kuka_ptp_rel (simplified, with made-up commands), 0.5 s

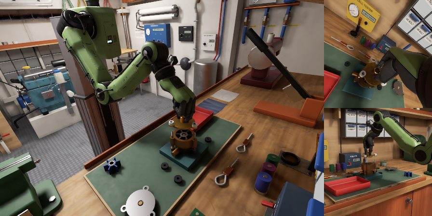R joints 36 14 95 -96 18, 622 -278 1063, 0 0 -100, 92 -39 0, 7, tips 15 31 124, 15 62 125, 6 44 64, -10 42 57. Torso joints 802. Camera 772 -700 1347, -41 77 -48, 90 44 -6

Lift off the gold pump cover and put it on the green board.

PTP_REL {A1 -11.02, A2 -1.53, A3 21.69, A4 -10.20, A5 -0.08}
GRIP(0.0)
SET_middle({middle_x 0.1, middle_y 1.0, middle_z -0.6})
SET_ring({ring_x 0.0, ring_y 0.8, ring_z -1.1})
